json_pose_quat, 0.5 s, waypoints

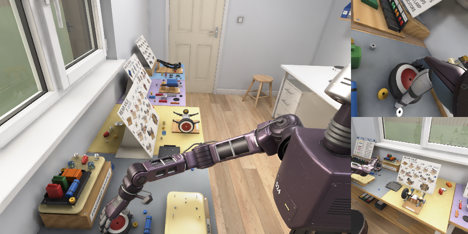R 612 -51 21, 0 0 -100, 76 65 0, 81, tips 13 -11 103, 18 94 102, 3 92 105, -11 89 102, -23 88 85. Base. Camera 410 393 734, 2 -86 -50, -100 -5 3
{"arm": {"position": [0.612, -0.051, 0.021], "rotation": [0.002, 0.418, 0.909, 0.001], "gripper": 0.081, "thumb": [0.013, -0.011, 0.103], "index": [0.018, 0.094, 0.102], "middle": [0.003, 0.092, 0.105], "ring": [-0.011, 0.089, 0.102], "little": [-0.023, 0.088, 0.085]}, "base": [0.000, 0.000, 0.000]}

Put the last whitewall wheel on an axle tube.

{"arm": {"position": [0.613, -0.051, 0.057], "gripper": 0.076, "thumb": [0.014, 0.014, 0.107], "index": [0.016, 0.080, 0.106], "middle": [0.004, 0.083, 0.106], "ring": [-0.010, 0.087, 0.103], "little": [-0.023, 0.089, 0.084]}}
